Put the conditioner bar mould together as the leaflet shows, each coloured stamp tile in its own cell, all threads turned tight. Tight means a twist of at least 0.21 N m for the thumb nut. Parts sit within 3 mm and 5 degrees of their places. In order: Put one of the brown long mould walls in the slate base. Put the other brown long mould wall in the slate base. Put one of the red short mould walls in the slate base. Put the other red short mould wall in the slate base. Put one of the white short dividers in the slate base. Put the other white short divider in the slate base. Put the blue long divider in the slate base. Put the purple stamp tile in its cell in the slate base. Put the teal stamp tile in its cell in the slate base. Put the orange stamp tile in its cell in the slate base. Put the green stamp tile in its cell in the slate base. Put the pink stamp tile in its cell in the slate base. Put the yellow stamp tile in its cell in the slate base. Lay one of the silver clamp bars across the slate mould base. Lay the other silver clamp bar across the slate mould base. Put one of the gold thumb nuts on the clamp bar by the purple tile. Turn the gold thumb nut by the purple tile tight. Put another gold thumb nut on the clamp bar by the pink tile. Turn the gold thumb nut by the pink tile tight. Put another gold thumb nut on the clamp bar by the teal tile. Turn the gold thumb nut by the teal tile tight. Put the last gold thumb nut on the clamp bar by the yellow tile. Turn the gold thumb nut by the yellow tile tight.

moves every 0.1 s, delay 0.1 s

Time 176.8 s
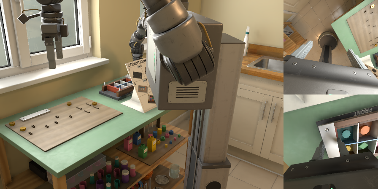C523 R496660694501600500437500423039e510554639 L430565464500600500491500600110e478469422

R501500499
hold
R500500500
R500500500500500500511
hold
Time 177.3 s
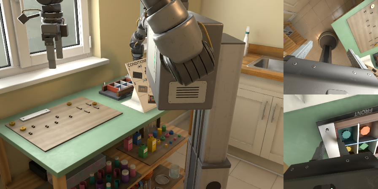C523 R496660694500600500437500423039e510554639 L430565464500600500491500600110e478469422

hold
hold
hold
R500495500
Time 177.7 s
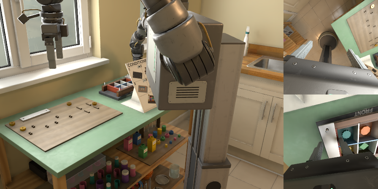C523 R497660694500600500436500423050e510554639 L430565464500600500491500600110e478469422

R499490500
R496484497
R491481491500499500500
R482481483500498500500
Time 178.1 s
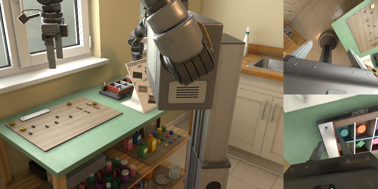C523 R495655694500600500437500423050e512552640 L430565464500600500491500600110e478469422

R472485475499497500500
R463490468499496500500
R457493463500495500500
R456495462500495500500
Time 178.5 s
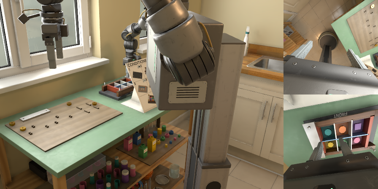C523 R482649681500600500441500419050e517548640 L430565464500600500491500600110e478469422

R460497465499496499500
R466500470499496500500
R474504477500497500500
R484506485500498500500
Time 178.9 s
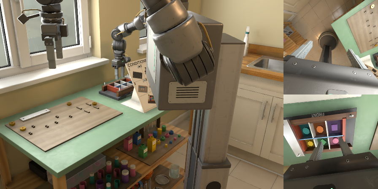C523 R466649667500600500446500416050e513548640 L429565463500600500491500600110e478469422

R492506492
R498504497
hold
hold
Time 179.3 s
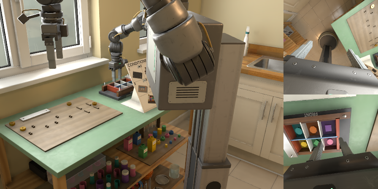C523 R463651664501600500447500415050e510550639 L430565464500600500492500600110e478469422

hold
B500500503
B500500513
B500500527
R498499498 L500500498 B500500540
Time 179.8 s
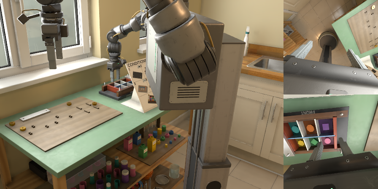C523 R458651662500600500449500414050e508550639 L430565461500600500489500599110e479469421

B500500552
R498499498 L499500497 B500500561
R499499498 L500500497 B500500567
B500500572
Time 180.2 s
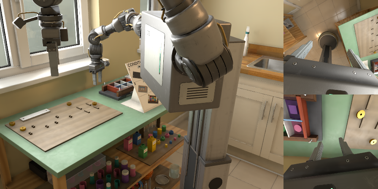C523 R429651645500600500464500407050e484550632 L435565442500600500473500596110e489469412

B500500573
B500500571
B500500568
B500500561
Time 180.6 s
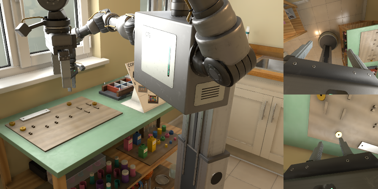C523 R396651616500600500486500401050e452550615 L447565419500600500452500588110e506469401

B500500551
B500500539
R501500502 L500500502 B500500527
B500500513
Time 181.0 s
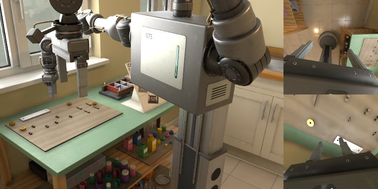C523 R379650593500600500500500400050e432550599 L457565406500600500440500580110e519469397

R501500503 L499499502
hold
hold
R500500499
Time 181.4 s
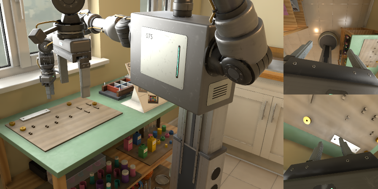C523 R377651592500600500502500400050e430550597 L457565406500600500439500579110e521469396

hold
hold
hold
hold
R497502497500496500500
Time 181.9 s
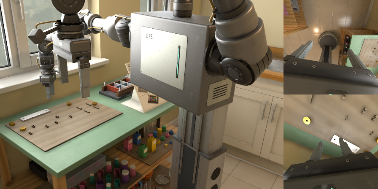C523 R377651592500600500501500400050e430550597 L457565405500600500439500579110e521469396

R492503494500490500500
R485506488500481500500
R479510483500473500504
R473514478500466500500
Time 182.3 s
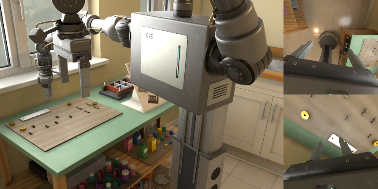C523 R374652589500600500517500402050e426552594 L457565406500600500439500579110e521469396

R471516477500464500500
R474517479500467501500
R480515484500474501500
R488513490501483500500
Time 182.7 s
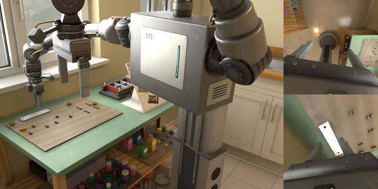C523 R362659579500600499564499423054e416559582 L457565405500600500439500579110e521469396

R494510494501491500500
R497506497500496501500
hold
hold
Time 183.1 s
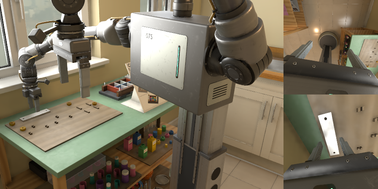C523 R359664576500600500576500435054e412563576 L457565405500600500439500579110e521469396

hold
R501504500500501500500
R501510500
R500516500
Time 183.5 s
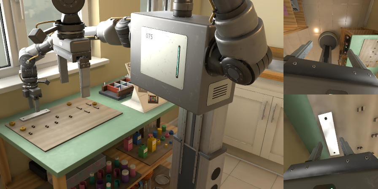C523 R359664576500600500576500435054e412563576 L457565406500600500439500579110e521469396

R500518501
R500514500
R500508500
hold
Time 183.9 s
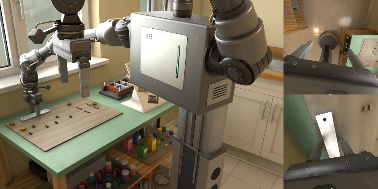C523 R359671576500600500576500434054e411567573 L457565405500600500439500579110e521469396

hold
R500499500500500500460
R500500500500500500460
R500500499500500500460
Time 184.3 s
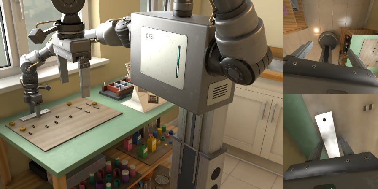C523 R359672576500600500576500434054e411568573 L457565405500600500439500579110e521469396

R500500500500500500460
R500499500500500500490
R501499500500500500490
R500499500500500500490
hold
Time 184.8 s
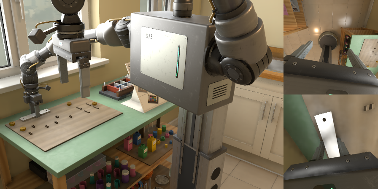C523 R359672576500600500576500434039e411568573 L457565406500600500439500579110e521469396

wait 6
R501499499
hold
R501499500
hold
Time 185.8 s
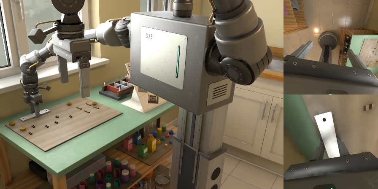C523 R359672576500600500576500435039e411568573 L457565406500600500439500579110e521469396

hold
R500494500
R501488500
R505481503500502500500
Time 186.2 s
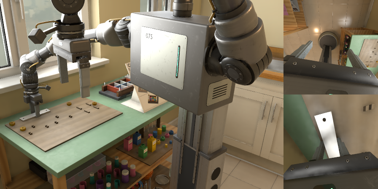C523 R359672576500600500576500435039e411568573 L457565406500600500439500579110e521469396

R510477507500505500500
R521477515500509500500
R532481523500513500500
R541485531500518500500
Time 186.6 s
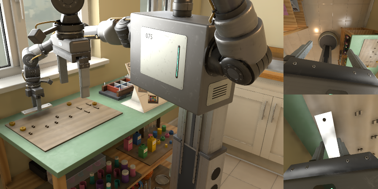C523 R363663580500600500570500429039e416560582 L457565405500600500439500579110e521469396

R547488535499521500500
R550489537499522499500
R550490537500522499500e539476528 Le500500500
R550490536500522500500
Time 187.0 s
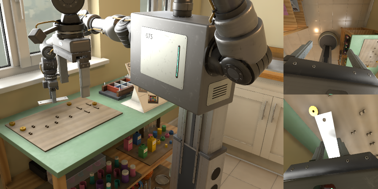C523 R382657595500600500546500411039e431549598 L457565406500600500439500579110e521469396

R551490537499522500500
R551490538500522500500
R549490537500521500500e538484515
R549490536500521500500e541487514
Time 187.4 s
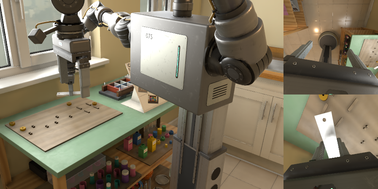C523 R404654612500600500514500401039e448539608 L457565406500600500439500579110e521469396

R549490536500522500500
R549490537500522500500
R549489537500521500500
R549489536500521500500
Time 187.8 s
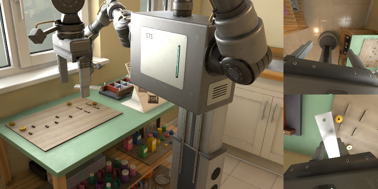C523 R425650629500600500480500402039e466534614 L457565406500600500439500579110e521469396

R548490536500522499500
R546493534500521499500
R542497531500518500500
R533503525501514500500
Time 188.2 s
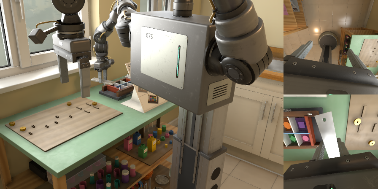C523 R445646645501600500450500413039e480532616 L457565406500600500439500579110e521469396

R523508518501510500500
R512511509500506500500
R504510503
R500505500
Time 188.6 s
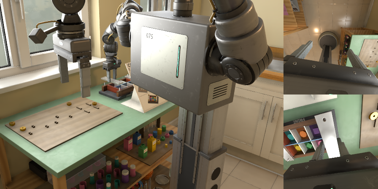C523 R456649654500600500436500423039e486537617 L457565406500600500439500579110e521469396

hold
hold
hold
R500502500
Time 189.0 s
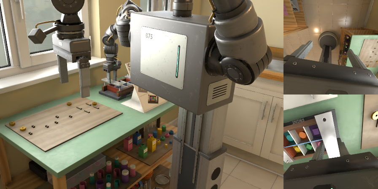C523 R456651654500600500436500423039e486538617 L457565406500600500439500579110e521469396

R499505500
R499507499501500501500
R500508499
R501507500
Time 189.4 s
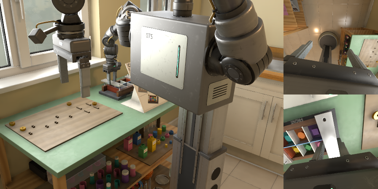C523 R456653654500600500436500423039e486540617 L457565406500600500439500579110e521469396

R500505500
R500505500
R500505500
R500507500
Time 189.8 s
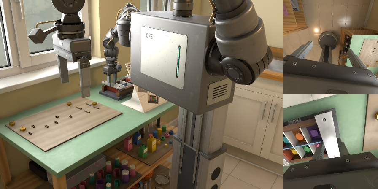C523 R456656654499600501436500423039e486543617 L457565406500600500439500579110e521469396

R500508500
R500507499
R501505499
hold
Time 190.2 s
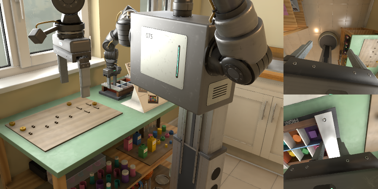C523 R456660654499600501436500423039e485546617 L457565406500600500439500579110e521469396

hold
hold
hold
R500501500500500500511
hold
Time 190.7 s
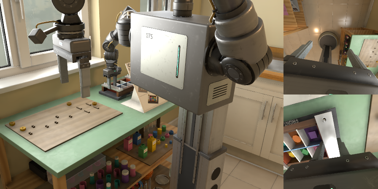C523 R456660654500600500436500423039e485546617 L457565406500600500439500579110e521469396

hold
hold
R500497500
R500491500
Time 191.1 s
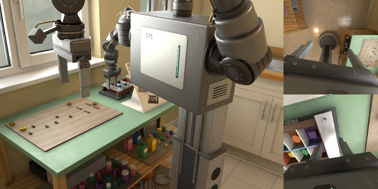C523 R456660654500600500436500423050e485547617 L457565406500600500439500579110e521469396

R498485497500498500500
R493481492500495500500
R485483482500490500500
R475488472500484500500
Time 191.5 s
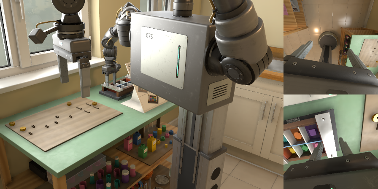C523 R454654652500600501441500420050e485541617 L457565406500600500439500579110e521469396

R467495463500479500492
R460501455500475500500
R457503452500473500500
R456504451500472499500
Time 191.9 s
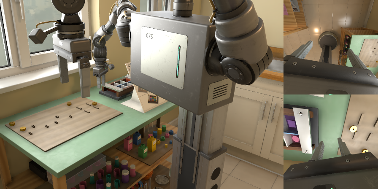C523 R439652634499600501471501404042e478535616 L457565406500600500439500579110e521469396

R457504451500472499500
R457504451499473500500
R457503451499472500500
R457503451500472500500
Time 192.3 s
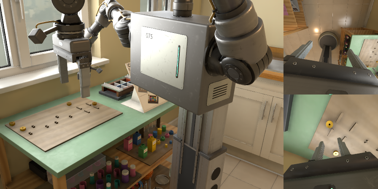C523 R420654612500600500513500401042e462535613 L457565405500600500439500579110e521469396

R456504451500472500500
R456504451500473500500e462519485
R456504450500472500500e462522483
R457504451500472500500e462522480
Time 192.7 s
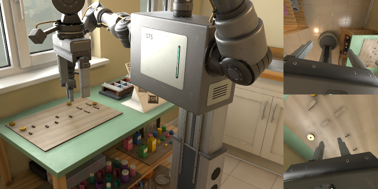C523 R402656589500600500553500415042e444541606 L457565405500600500439500579110e521469396

R456503451500472500500
R457504451500473500500
R457504450500473500500
R457504451501472500500
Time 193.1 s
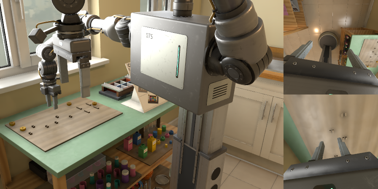C523 R383657567500600500584500445042e428551595 L457565406500600500439500579110e521469396

R458503453501473500500
R459504454500474501500
R463506458500477501500
R470507466500481500500e474509459
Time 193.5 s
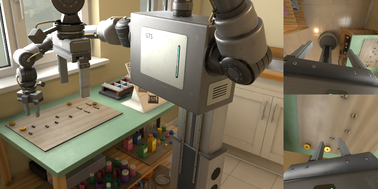C523 R365659546500600500599500483042e412560577 L457565405500600500439500579110e521469396

R480508477500487500500
R489508488500493501500
R496507495500497501500
hold
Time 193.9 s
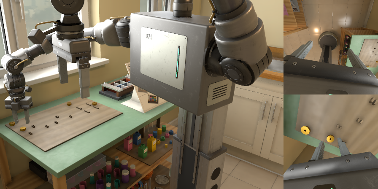C523 R358663537500600500600500501042e404564563 L457565405500600500439500579110e521469396

hold
R500500500
hold
R500502500
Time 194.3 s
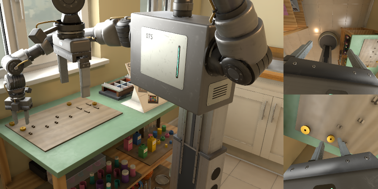C523 R357663537500600500600500501042e404564562 L457565406500600500439500579110e521469396

R500507500
R500513500501499500500
R500518500
R500517499500500500500
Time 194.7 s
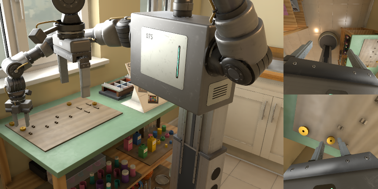C523 R357667537500600501600500502042e404566561 L457565406500600500439500579110e521469396

R500512500
R500506499
hold
hold
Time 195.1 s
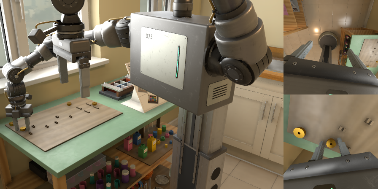C523 R357672536500600501600500501042e404569558 L457565405500600500439500579110e521469396

R500499500500500500460
R500499500500500500460
R500500500500500500460
hold
R500500500500500500473
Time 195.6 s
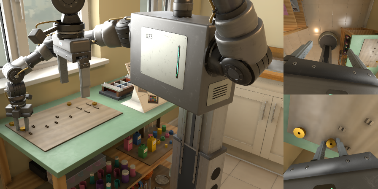C523 R357672536500600501600500501027e404569558 L457565405500600500439500579110e521469396

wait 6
R500501500
hold
hold
hold
R500496500
R501490501
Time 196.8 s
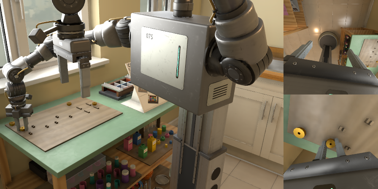C523 R357672536500600501600500501026e404569558 L457565405500600500439500579110e521469396

R505482504500497500500
R510478508500494500500
R520479518500489500500
R531483527500483500500
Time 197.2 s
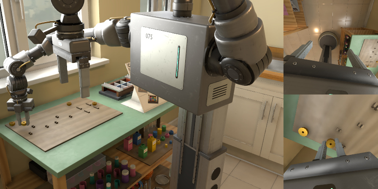C523 R360664539500600501600500508026e405565564 L457565405500600500439500579110e521469396

R539487536499478500500
R544490540499475499500
R546492541500474499500
R547493541500474499500
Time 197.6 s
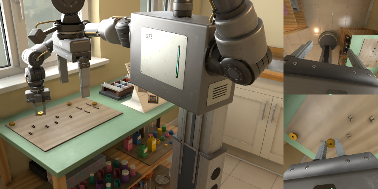C523 R377659556500600500591500541026e417557584 L457565406500600500439500579110e521469396

R547493542500474499500
R547492542500473500500
R546493541500473500500e541480528
R546493542500474499500
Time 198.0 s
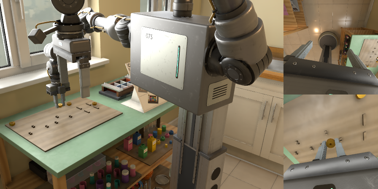C523 R397656575500600501567499574026e433548600 L457565405500600500439500579110e521469396

R546493541499474499500
R547493542500473500500
R546492541500473500500e541476513
R547492542500474500500e540478510
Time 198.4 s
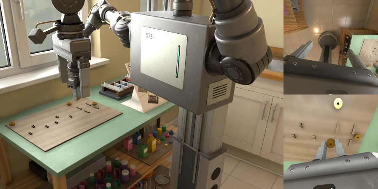C523 R417653594500600501533499595026e451538609 L457565406500600500439500579110e521469396

R547492542500473500500e538478507
R547492542500473500500e535479504
R546493542500473500500e532481502
R546493541500473499500e527483500
